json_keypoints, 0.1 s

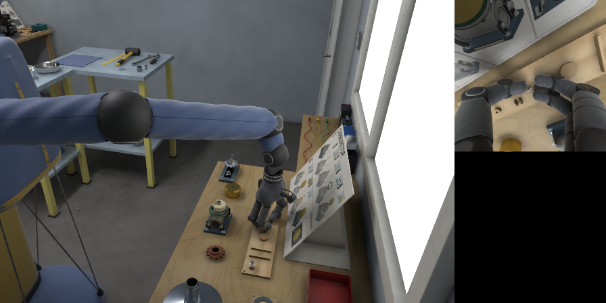R 967 -17 10, 0 1 -100, -60 -80 0, 11, tips 0 -17 159, 15 16 160, -15 16 160. Base. Camera 943 -959 810, -11 86 -50, 99 14 2
{"arm": {"points": [967.0, -17.3, 130.2, 976.2, -4.3, 10.2, 957.7, -28.9, 10.1], "thumb": [0.0, -17.3, 158.5], "index": [15.2, 16.2, 159.8], "middle": [-15.2, 15.6, 160.0]}, "base": [0.0, 0.0, 0.000]}

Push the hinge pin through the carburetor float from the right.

{"arm": {"points": [966.9, -17.1, 129.9, 973.7, -7.4, 10.0, 960.2, -25.3, 9.9], "thumb": [0.0, -13.1, 158.5], "index": [15.2, 11.8, 159.7], "middle": [-15.2, 11.3, 160.0]}, "base": [0.0, -0.1, 0.000]}
